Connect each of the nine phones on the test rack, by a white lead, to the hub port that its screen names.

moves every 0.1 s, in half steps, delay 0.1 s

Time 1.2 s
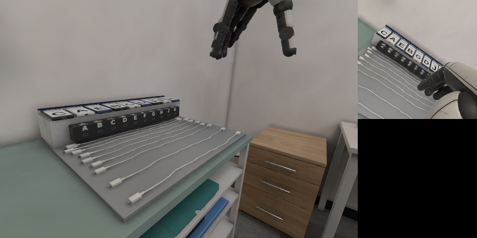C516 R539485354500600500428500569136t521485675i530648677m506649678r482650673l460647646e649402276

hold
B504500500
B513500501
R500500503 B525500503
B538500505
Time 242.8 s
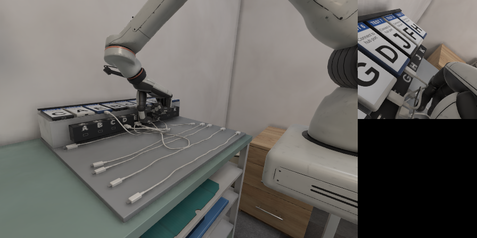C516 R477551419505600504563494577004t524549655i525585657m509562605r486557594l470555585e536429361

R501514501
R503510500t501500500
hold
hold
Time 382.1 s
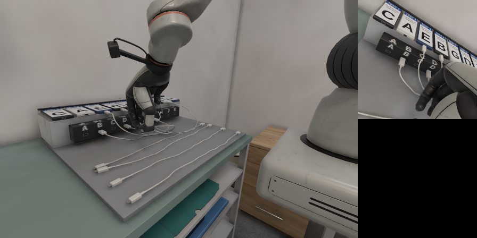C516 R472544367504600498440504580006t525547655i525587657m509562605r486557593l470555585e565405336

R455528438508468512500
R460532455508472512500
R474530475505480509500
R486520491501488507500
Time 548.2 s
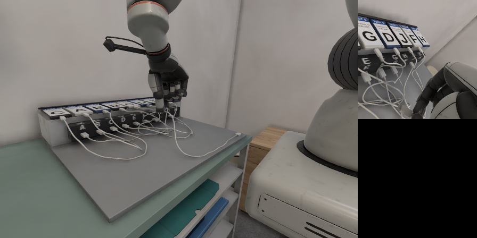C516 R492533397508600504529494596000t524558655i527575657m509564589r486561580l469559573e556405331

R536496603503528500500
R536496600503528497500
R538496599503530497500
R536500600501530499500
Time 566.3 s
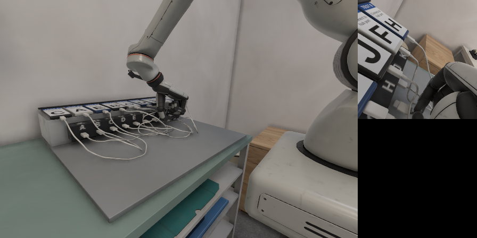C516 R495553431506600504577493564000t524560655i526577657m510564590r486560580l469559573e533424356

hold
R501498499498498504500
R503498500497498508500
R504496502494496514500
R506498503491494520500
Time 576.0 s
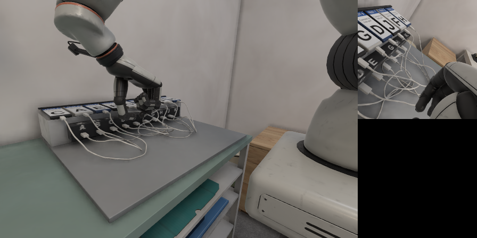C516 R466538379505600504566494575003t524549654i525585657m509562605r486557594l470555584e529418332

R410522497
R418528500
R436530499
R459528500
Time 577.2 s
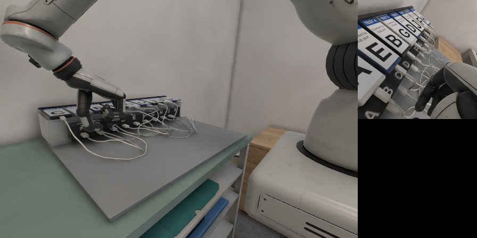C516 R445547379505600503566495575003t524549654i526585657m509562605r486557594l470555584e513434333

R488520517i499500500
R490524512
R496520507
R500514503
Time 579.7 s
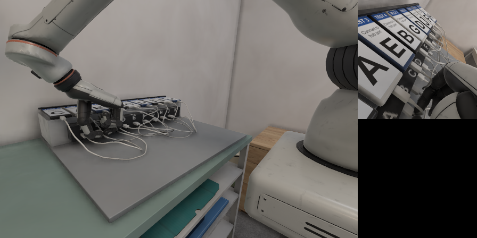C516 R442554382504600503566495575000t524554654i527576657m509563599r486558588l470556579e509439335

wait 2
R500498503r500500499
R498496504m500500499
R494496505
R493494507
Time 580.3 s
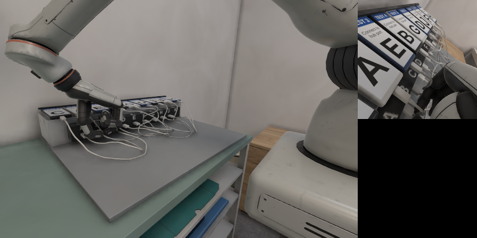C516 R442554382505600503567495574000t523554654i526577657m509563598r486558587l470556579e509440335

R494494508m500499501
R493494510r500500501l500500501
R491496508
R491496508t502504499m500500501
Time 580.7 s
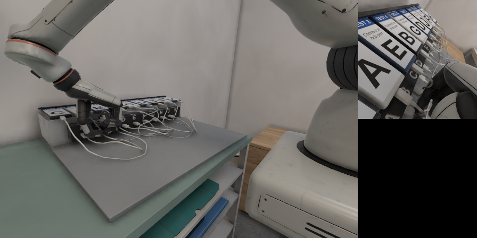C516 R442553383505600503567495574000t523555654i526578658m509562599r486558588l469556579e509441335

Ri501494497
Rt502505498i501493496l501500500
Ri501492496m500500499
Rt503505497i502491495r499500499l501500499
Rt503506497m500500498
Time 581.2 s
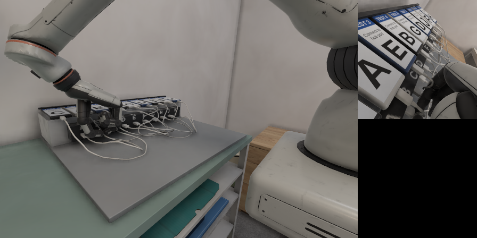C516 R442553383504600503567495574000t523556654i526578658m509562598r486558587l470556579e509441335

R491496508i502490495
R488496511i502491495r500501499
Rt502503499i501494497
R488494511m500500501r500501500
Ri501493497r500500501
Rt503504498i502492496
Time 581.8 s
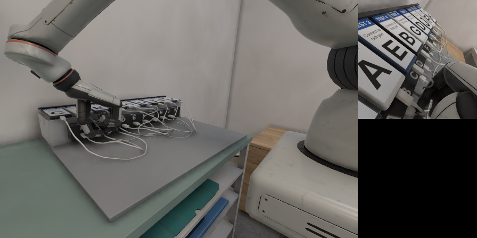C516 R441553383504600503567495574000t522556654i526579658m509562598r486558588l470556579e509441336

R488496511
Rt503505498i502490495r500500499
hold
R493496507t503506497i502489494m500500499
R499496501l500501499
Rt503503498i502493495m499500501r500500501l500500501
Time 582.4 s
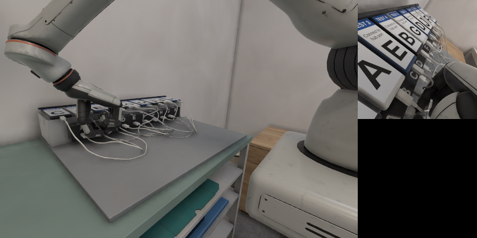C516 R442553383504600503567495574000t523556654i526578658m509562598r486558587l470556579e509441335

R497496503t501497500i500501498m499500503r500500503l500500502
Rt501493501i499506499m499500507r500498505l501499506
Rt501493501i499506499m500500507r500498505
Rt502493501i500505499m500500503r500500503l501499503
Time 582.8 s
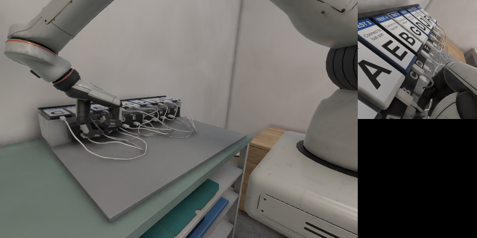C516 R441553383504600503566495575000t524551654i525584657m509561604r486556592l470556583e509440335

Ri500503499m500500502r500501502l500500501
Rt501497501
Rt501497501i500500501
Ri500499501
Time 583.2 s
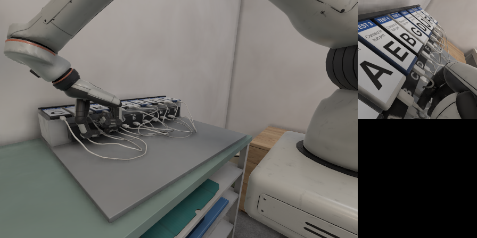C516 R441553383504600503566495575005t524548654i526586656m509561606r486557593l470556584e509441335

R503498500
R503496500t501499501
R504492499t501500501
R506484497
R509476495t500502500
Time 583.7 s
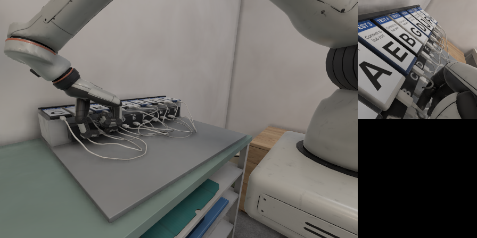C516 R441552383504600503566495575006t525547655i526585657m509561606r486557593l470556584e510439335

R515470489
R520468484
R523474478
R526480470
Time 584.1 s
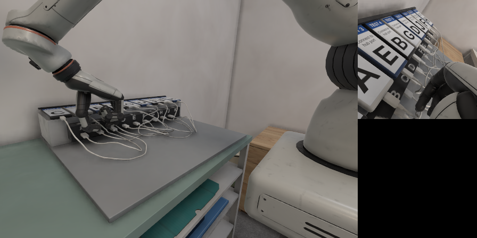C516 R444547381504600503566495575004t525548655i526585657m509561606r486557593l470556584e512435334

R537476452
R546468432
R537462419
R514464421
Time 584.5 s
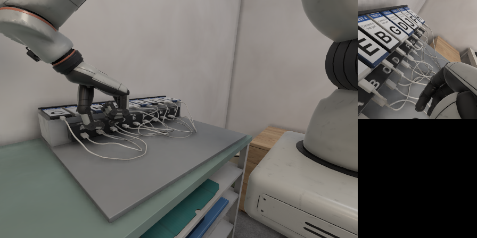C516 R452541368503600503566495575004t525548655i526585657m509561606r486557593l470556584e521425327

R478466444
R447466478
R422466513
R408470537
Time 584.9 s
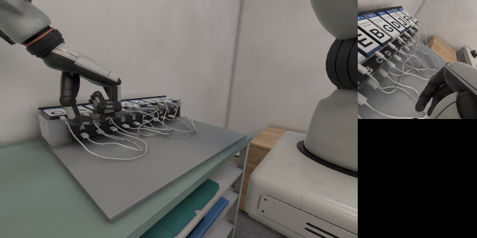C516 R447534359504600504566494575004t525548655i526585657m509561606r486557593l470556584e519426324

R411482542
R422496534
R444508522
R467516512
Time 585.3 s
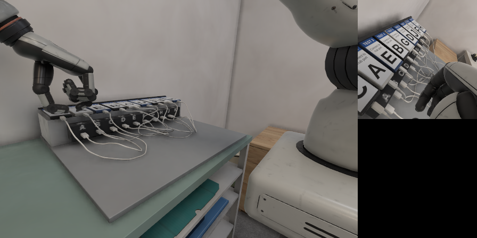C516 R428530366506600503567494574004t525548655i526585657m509561606r486557593l470556584e507442327

hold
R497502503
hold
hold
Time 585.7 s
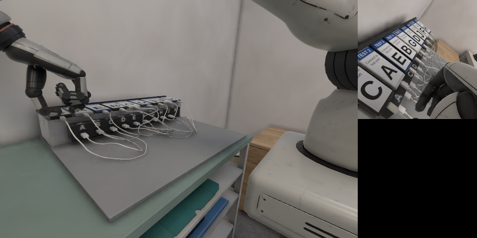C516 R424532367505600503566494575004t525548655i526585657m509561606r486557593l470556584e503448328

R497504506
R491510508
R487518512
R485522514
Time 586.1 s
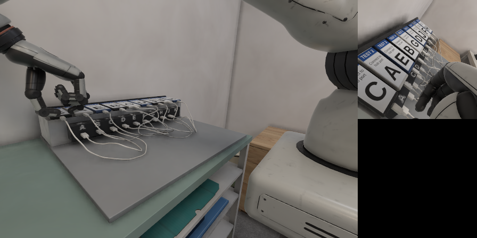C516 R421534369505600503566495575004t525548655i526585657m509561606r486557593l470556584e501452329

R491520511
R498516504
R501510501
R501508501
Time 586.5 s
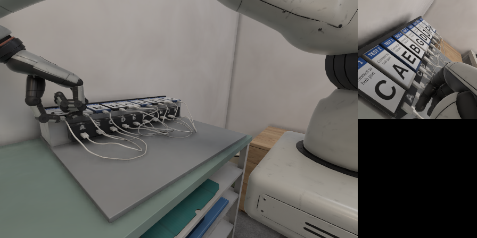C516 R420538370505600503566495575004t525548655i526585657m509561606r486557593l470556584e500456330

hold
R503500500
hold
hold
Rt500502500i500497500
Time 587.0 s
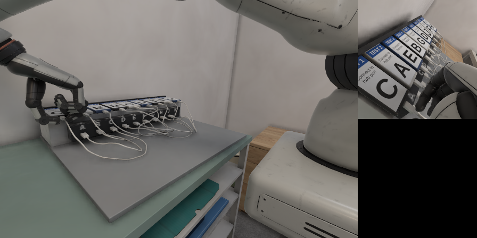C516 R420539370504600503566495575004t525548655i526585657m509561606r486557593l470556584e500456330

Rt499505500i500495500
Ri500494500
Rt500504499i501494499
Rt500504499i500499499
hold
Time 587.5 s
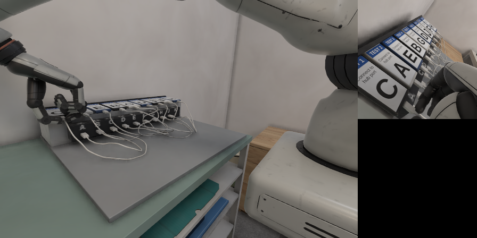C516 R420539370504600503566495575000t524553655i526580657m509561606r486557593l470556584e500456330

Rt500503500
Rt500503500
Rt500503500
Rt500504500
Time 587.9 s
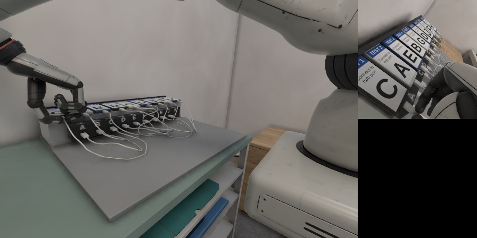C516 R420539370504600503566495575000t524557655i526581657m509561606r486557593l470556584e500456330

Rt500504500
Rt501504498i501495498m500500498r500500499l501500499
Rt502507495i502490495m500499495r500500496l501500496
Rt502507495
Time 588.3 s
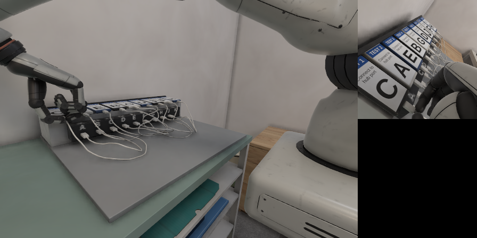C516 R420539370504600503566495575000t524559655i526581657m509562605r486557593l470556584e500456330

Rm500500495r500500496l501501496
Rt502509495i502490495m500500495r500500496l501501496
Rt502511494i502488494r500500496
Rt502513493i502487493m500500496r499501496l500501497
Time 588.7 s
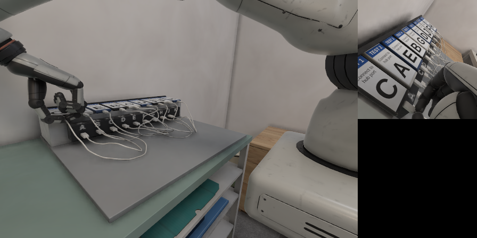C516 R420539370504600503567495574000t524560654i526579656m509561598r486557587l470557579e500456330

Rt502514492i502485492m500500496r499501496l500501497
Rt503516491i503484491m500500496r499501496l500501497
Rt503517491i504483491m500500496r500501496l500501497
Rt503516491i503484491m500501497l500501497
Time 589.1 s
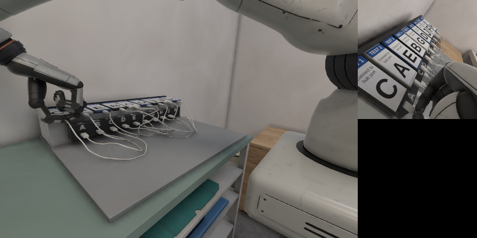C516 R420539370504600503567495574000t524560653i526579656m509561594r486558583l470558575e500456330

Rt503513493i503487493m500502498r500502498
Rt502510495i502489495r499502500l501500500
Rt502507496i502492496m500501501r499501502l501499502
Rt501505498i501494498m500500503r500500503l501499503
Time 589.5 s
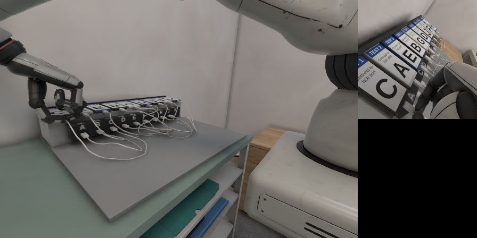C516 R420539370504600503567495574000t524560654i526579656m509563591r486560581l469559573e500456330

Rt501502499i501496499m500499505r500499504l501499504
R501496504i500496498m500499506r500499504l501499504
R500496506t500504498r500499504
R498496507t501505497i501494497m500500503l500499502
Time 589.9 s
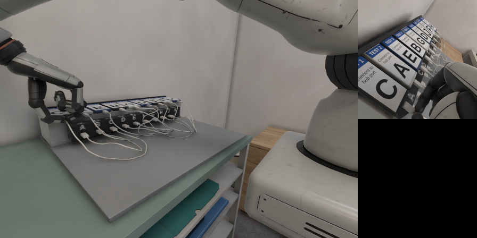C516 R420539371504600503567495574000t524559655i526579657m509562597r486558586l470557578e500456330

R498496510t501506497
R497496511
R495496510t501507497i501493496r500500499
R494496508i501492496m500500499l501500499
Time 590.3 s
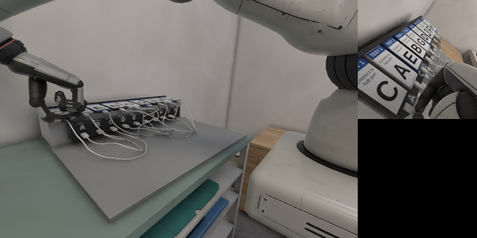C516 R419539371504600503567495574000t523560654i526580657m509562598r486558587l469556579e499457330

R494498508t503507496
R495498510t503508496i502490495r500501499l501501499
Rm500500499
Rt503509495i502489494m500501498r500501499l500501499
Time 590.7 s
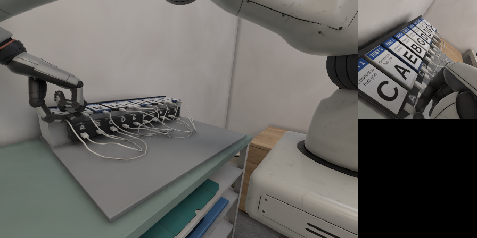C516 R419539371504600503567495574000t523560654i526580657m509562597r486559586l470557578e499458330

Rr500500499
Rt503510495i502488494r500500498l500500499
R498496507t503510494m500500499
R501496504
Rt503505496i502492495m500499502r500500502l501500501
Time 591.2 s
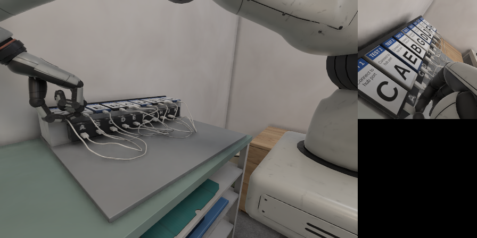C516 R419539371504600503567495574000t523560654i526579657m509563595r486559584l469557577e499457330

R500498503t502496499i501499498m500498505r500498504l500500504
Rt501489501i499505500m500500505r500496506l500500505
Rt501489501i499505500m500500504r500497505
Rt500491501i499505500m499500503r500500503l500500502
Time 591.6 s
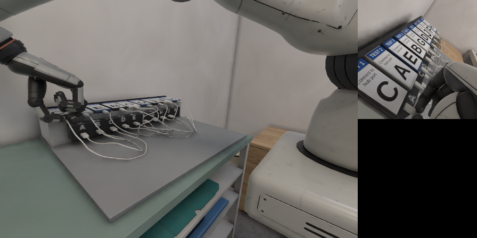C516 R419539372504600503566495575000t524551654i525584657m509562600r486555590l469557581e499457330

Rt500497500m499500503r500501502l500499502
Ri500501500m500500503r500501502
Ri500499500m500500503r500501502
Rl501499501
hold
R504494499m500501501l501499501
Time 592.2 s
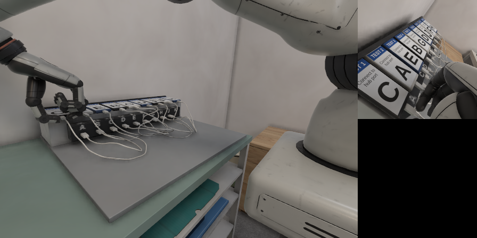C516 R419539372504600503566495575004t524548654i525585657m509561604r486557593l469556583e499457330

R506490500
R506484497
R509478495
R515470489
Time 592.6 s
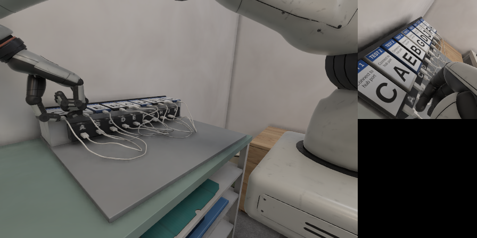C516 R420537371504600503566495575004t524548654i525585657m509562605r486557593l470555584e500455330

R522468485
R529478481
R538490476
R555496462
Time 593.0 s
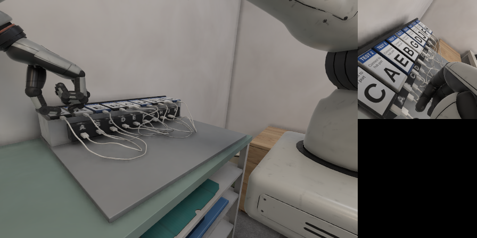C516 R424532368504600503566495575004t524548654i525585657m509562605r486557593l470555584e505445328

R574496450
R589496455
R594496472
R595496505
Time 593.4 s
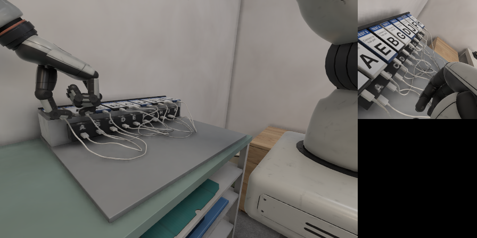C516 R437532359503600503566495575004t524548654i525585657m509562605r486557593l470555584e514432324

R592496537
R593498558
R588496568
R570492577
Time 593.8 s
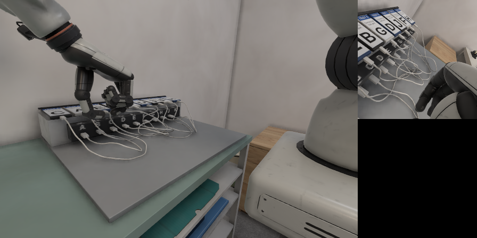C516 R460532366503600503566496575004t524548654i525585657m509562605r486557593l470555584e531417327

R548490589
R524490601
R505486608
R498484615
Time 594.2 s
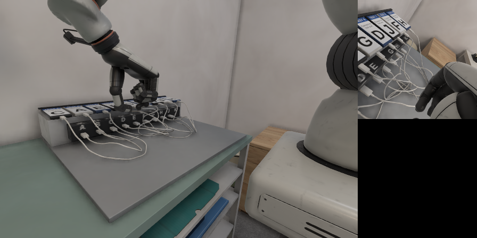C516 R468530385504600502566496575004t524548654i525585657m509562605r486557593l470555584e534416334

R495488612
R495498603
R497506590
R499514564
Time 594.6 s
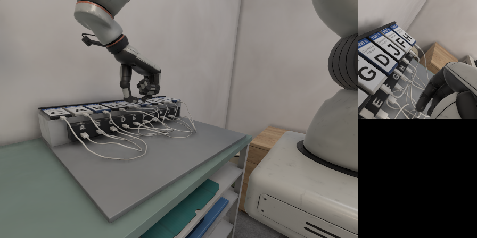C516 R468529408505600502566495575004t524548654i525585657m509562605r486557593l470555584e531420344

R500516538
R501510516
R501502504
hold
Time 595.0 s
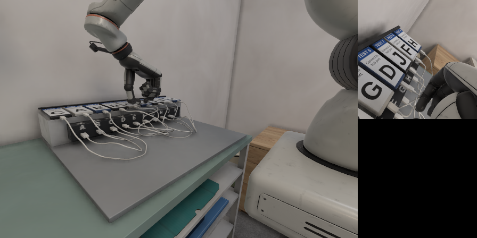C516 R467532415505600502566495575004t524548654i525585657m509562605r486557593l470555584e529422346

hold
R496504504
R490510510
R485518514
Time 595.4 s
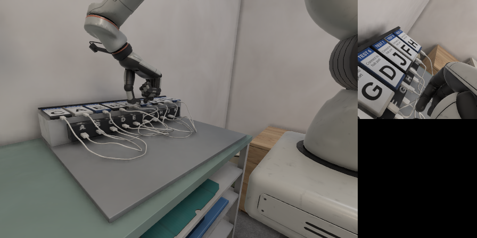C516 R466533416505600503566495575004t524548654i525585657m509562605r486557593l470555584e528423347

R484520515
R491520511
R498516504
R501512501
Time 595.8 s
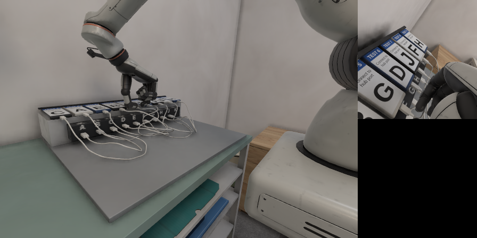C516 R464537419505600503566495575004t524548654i525585657m509562605r486557593l470555584e525427349

R501508501
R503504500
hold
hold
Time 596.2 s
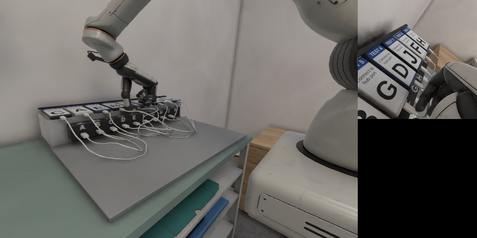C516 R464539419505600503566495575004t524548654i525585657m509562605r486557593l470555584e524428349

hold
Rt500505500i500495500
hold
Ri501495500
Rt500503500i501495500
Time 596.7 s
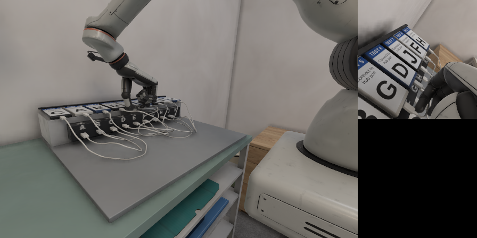C516 R464539419505600503566495575000t524553654i526581657m509562605r486557593l470555584e524427349

Rt500503500i501495500
Rt500503500i500500499
Rt500504500
Rt500504500
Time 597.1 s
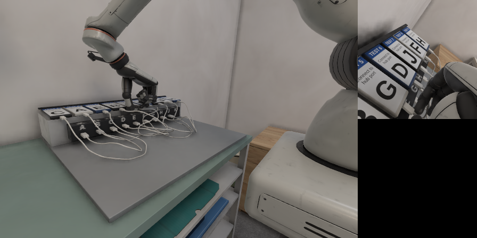C516 R464539419504600503566495575000t524555655i526579657m509562605r486557593l470555584e524427349

Rt500504500
Rt501500500
Rt501504497i501494498m500500498r499500499l500500499
Rt502508495i502491496m500499495r500500496l501500496
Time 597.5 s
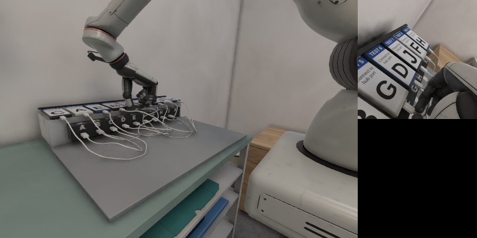C516 R464539419505600503566495575000t524558655i526581657m509562605r486557593l470555584e524427349

Ri501491496l501501496
Rm500500495r500500496l501501496
R500498500t500504498i500496498m500500495r500500496l501501496
Rt500502499i500498499r500500496l500501497
